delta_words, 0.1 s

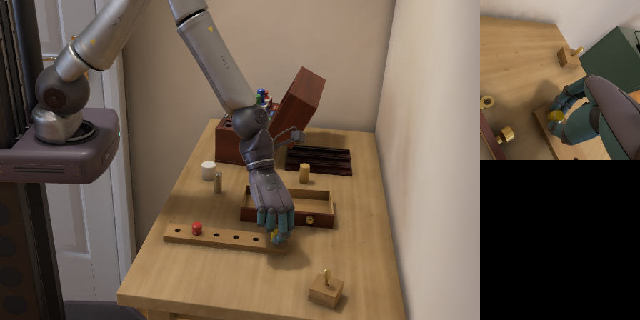R 95 630 912, 0 100 0, 41 0 -91, 15, tips 15 30 125, 24 60 125, 6 60 126, -10 40 62, -21 40 56. Base. Camera 667, 1 45 89, 100 -3 0

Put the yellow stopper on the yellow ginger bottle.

R up 14 near 1 close 15t501511497i499495498m500494498r500500497l500500499 B500500500
